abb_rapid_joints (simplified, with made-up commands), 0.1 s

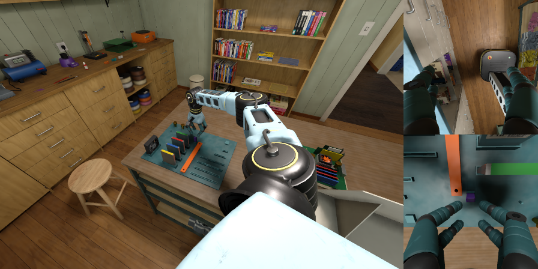R joints 64 65 -77 55 -92 75 158, 479 -560 83, -1 0 -100, 98 19 -1, 25, tips 19 -21 131, 19 21 131, -19 21 131, -19 -21 131. L joints 99 104 -96 139 -90 93 -55, 300 357 230, 0 0 -100, 0 -100 0, 112, tips 19 66 131, 19 -66 131, -19 -66 131, -19 66 131. Torso joints 756. Base. Head -55 44. Camera 100 -68 660, 41 -59 -70, -82 -57 0
T_ROB_R: MoveAbsJ [63.5,65.2,-77.1,54.6,-92.3,74.7,157.6], v10, fine, tool0;
T_ROB_R: g_MoveTo 25.4;
T_ROB_R: Set_thumb [18.6,-20.6,130.8];
T_ROB_R: Set_index [18.6,21.1,131.0];
T_ROB_R: Set_middle [-18.6,20.5,130.6];
T_ROB_R: Set_ring [-18.6,-20.5,131.2];
T_ROB_L: MoveAbsJ [98.5,103.8,-96.2,138.9,-89.9,92.8,-54.8], v10, fine, tool0;
T_ROB_L: g_MoveTo 111.7;
T_ROB_L: Set_thumb [18.6,66.1,131.0];
T_ROB_L: Set_index [18.6,-66.1,131.0];
T_ROB_L: Set_middle [-18.6,-66.1,131.0];
T_ROB_L: Set_ring [-18.6,66.1,131.0];
Set_torso [755.8];
Set_base [0.0,0.0,0.0];
Set_head [-54.9,44.0];

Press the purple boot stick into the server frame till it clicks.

T_ROB_R: MoveAbsJ [62.6,64.3,-77.3,53.5,-92.3,73.3,157.3], v50, fine, tool0;
T_ROB_R: g_MoveTo 25.2;
T_ROB_R: Set_index [18.6,20.9,130.3];
T_ROB_R: Set_middle [-18.6,20.6,130.6];
T_ROB_R: Set_ring [-18.6,-20.8,131.3];
T_ROB_L: MoveAbsJ [98.6,103.9,-96.1,139.0,-89.9,92.8,-54.8], v10, fine, tool0;
Set_base [-0.2,-0.1,0.0];
